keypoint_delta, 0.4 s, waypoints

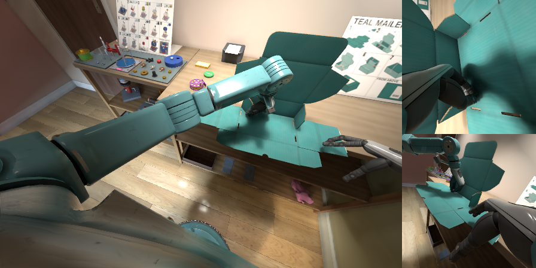R 445 405 188, -50 86 13, -21 -26 94, 96, tips 15 -12 123, 21 104 125, 4 107 125. L 213 413 409, -42 89 20, -87 -33 -36, 0, tips 12 -34 124, 20 -47 124, 5 -47 122. Base. Camera 1231, 0 81 59, 100 0 0

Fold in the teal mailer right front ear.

R512561442506505514492488505t500500500i501501500m500501500 L498517502487495493494500497t505471489i499513493m500504498 B500500500
